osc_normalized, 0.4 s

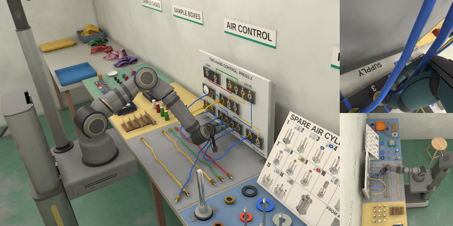R 625 -42 87, 100 -3 -9, -1 94 -35, 5, tips 13 28 105, 18 47 105, 3 45 102. Base. Camera -83 -1125 881, 33 81 -48, 89 -44 -12

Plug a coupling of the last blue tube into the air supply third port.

[0.004, 0.000, 0.000, 0.000, 0.000, 0.000, 1.00, 0.010, 0.114, -0.052, -0.009, -0.067, -0.031, 0.001, -0.030, -0.021, 0.000, 0.000, 0.000]
